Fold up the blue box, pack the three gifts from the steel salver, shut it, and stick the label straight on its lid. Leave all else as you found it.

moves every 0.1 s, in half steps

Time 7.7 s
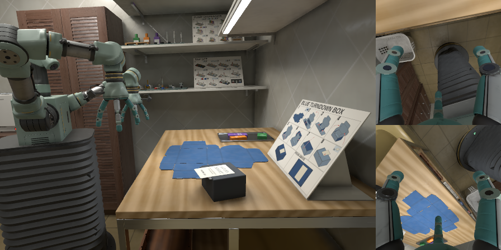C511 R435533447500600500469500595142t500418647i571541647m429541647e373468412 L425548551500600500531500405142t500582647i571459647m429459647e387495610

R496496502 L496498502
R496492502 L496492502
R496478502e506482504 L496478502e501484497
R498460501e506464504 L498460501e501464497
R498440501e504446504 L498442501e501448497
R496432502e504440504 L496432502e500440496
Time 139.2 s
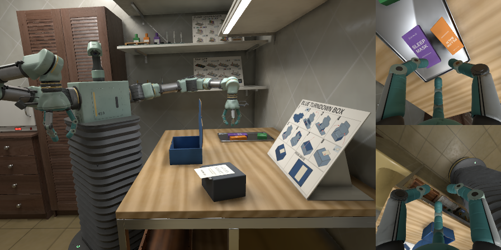C511 R388539433500600500491500600040t500472646i524514647m476514647e318494431 L568565585499600499491499400047t500532646i527484646m473484646e506503620

L574516595
L553510570
hold
hold
L497496504
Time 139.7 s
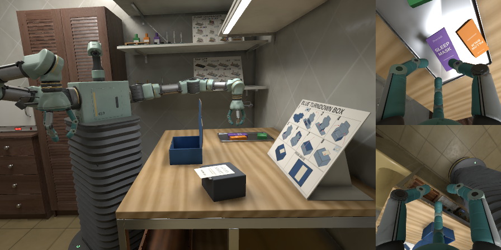C511 R388539433500600500491500600040t500472646i524514647m476514647e318494431 L577567595500600500490500400047t500532646i527484646m473484646e508505613

hold
hold
Lt500521500i494503500m506503500
Lt500532500
Lt500529500m505503500
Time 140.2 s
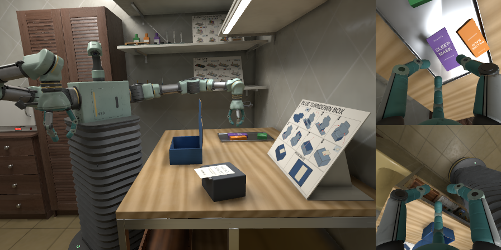C511 R388539433500600500491500600040t500472646i524514647m476514647e318494431 L577567596500600500490500400056t500555647i523487646m478487647e508505613

Lt500519499
Lt500510500
hold
hold
Li500500501
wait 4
L496496497
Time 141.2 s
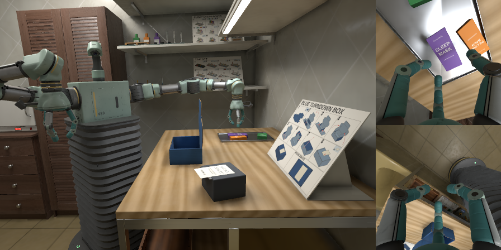C511 R388539433500600500491500600040t500472646i524514647m476514647e318494431 L577567596500600500490500400063t500569647i522487647m479488646e508505613

hold
hold
hold
hold
L497520504t500503500
L498544505500498500500
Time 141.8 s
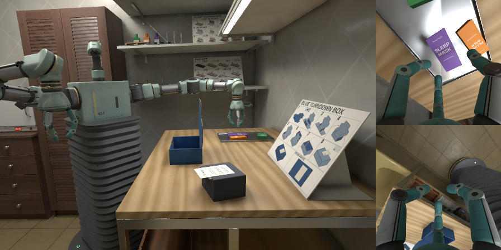C511 R388539433500600500491500600040t500472646i524514647m476514647e318494431 L577568595500600500490500400064t500571647i522487647m479488646e508506613

L498558505t500503500
L500556504
L498546501
L496538502500500500500
L496534500
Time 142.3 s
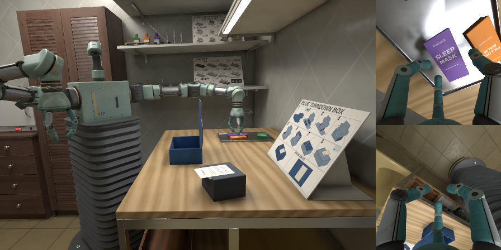C511 R388539433500600500491500600040t500472646i524514647m476514647e318494431 L577579596500600500491500400066t500573647i522487647m479488646e509512612

L496530500
L496520500
L496510502
hold
hold
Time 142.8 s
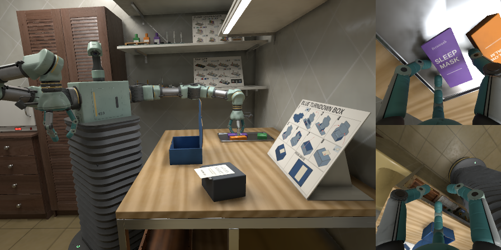C511 R388539433500600500491500600040t500472646i524514647m476514647e318494431 L577583596500600500491500400066t500573647i522487647m479488646e509514611

hold
Lt500494501
L496496500t500492502
Lt500492502
Lt500492501
Lt500492501
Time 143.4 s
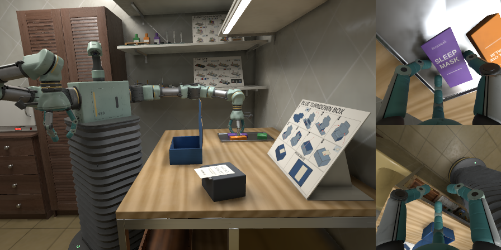C511 R388539433500600500491500600040t500472646i524514647m476514647e318494431 L577583596500600500491500400059t500562649i522487647m479488646e509514611

Lt500492501
Lt500492500
Lt500492500
Lt500491500i500501499
Lt500491500i500502499m499502500
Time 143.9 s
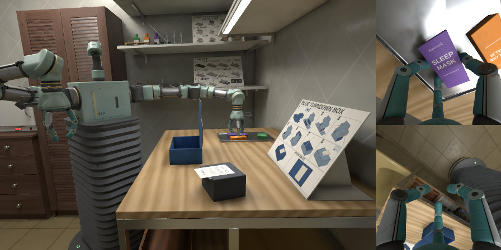C511 R388539433500600500491500600040t500472646i524514647m476514647e318494431 L577583596500600500491500400054t500554649i522486647m479486647e509514611

Lt500491500i500504499m499503500
Li499505499m500504500
Li498505499
Lm501505499
L496480500
L496450500
L483428497500496500500
L460426491500492500500
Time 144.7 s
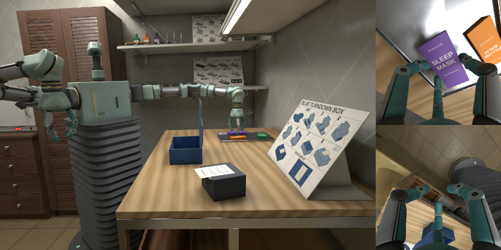C511 R388539433500600500491500600040t500472646i524514647m476514647e318494431 L577578596500600500491500400054t500554649i521486647m479486647e508511613

L436436483500490500500
L411450478500486500500
L390458472500482500500
L374462467500478500500
L366464464500478500500
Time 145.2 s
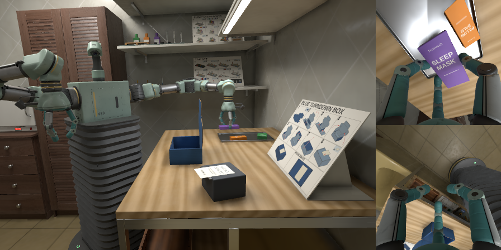C511 R388539433500600500491500600040t500472646i524514647m476514647e318494431 L560568591500600500502500400054t500554649i521486647m479486647e502506632

L362462462498476501500
L362464462499476503500
L362464462499476503500
L362464462501474502500
L363466454501462502500
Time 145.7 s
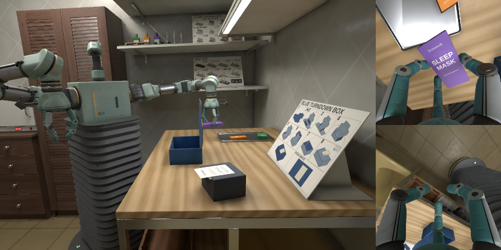C511 R388539433500600500491500600040t500472646i524514647m476514647e318494431 L533561584500600500519500402054t500554649i521486647m479486647e495507644

L368468445501442502500
L373470434498424501500e513480476
L375472428498410501500
L377472425498402501500
L379472424499400503500
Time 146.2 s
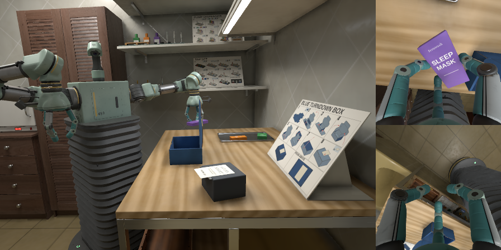C511 R388539433500600500491500600040t500472646i524514647m476514647e318494431 L507555571501600500564499423054t500554649i521486647m479486647e497504640

L395478411499412503500
L417488396499430503500
L444498378500452500500
L465506368500468500500
L479514360498474501500
